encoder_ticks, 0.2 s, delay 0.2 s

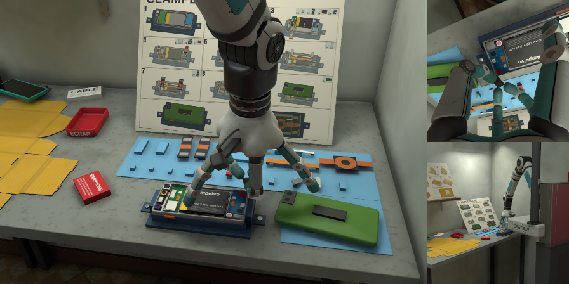R joints 13 35 109 2 35 -46, 560 -105 47, 3 2 -100, 85 53 3, 21, tips 0 -18 132, 102 -33 137, 11 15 133, -11 15 132, -102 -33 138. Torso joints 689. Base. Camera 81 -281 485, 74 37 -57, 42 -91 -4
2192,2442,3287,2076,2448,1519,21,0,-18,132,102,-33,137,11,15,133,-11,15,132,-102,-33,138,689,0,0,2048

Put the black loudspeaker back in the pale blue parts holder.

2191,2523,3147,2061,2501,1702,17,0,-17,131,102,-33,138,9,13,131,-9,14,132,-102,-34,138,689,0,0,2048
